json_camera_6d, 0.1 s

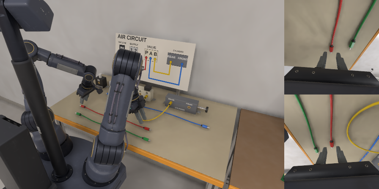R 3 135 1037, 36 87 33, 46 -47 75, 28. L -364 37 1202, -34 69 64, -46 47 -75, 28. Base. Camera 728, -1 -85 -53
{"right": {"position": [0.003, 0.135, 1.037], "rotation": [-0.812, 0.114, 0.573, 0.462, -0.474, 0.749], "gripper": 0.028}, "left": {"position": [-0.364, 0.037, 1.202], "rotation": [0.817, 0.554, -0.160, -0.464, 0.468, -0.752], "gripper": 0.028}, "base": [0.000, 0.000, 0.000]}

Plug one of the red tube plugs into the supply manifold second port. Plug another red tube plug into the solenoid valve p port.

{"right": {"position": [0.004, 0.138, 1.038], "rotation": [-0.812, 0.113, 0.572, 0.462, -0.474, 0.750], "gripper": 0.028}, "left": {"position": [-0.364, 0.039, 1.204], "rotation": [0.817, 0.554, -0.160, -0.464, 0.468, -0.752], "gripper": 0.028}, "base": [0.000, 0.000, 0.000]}
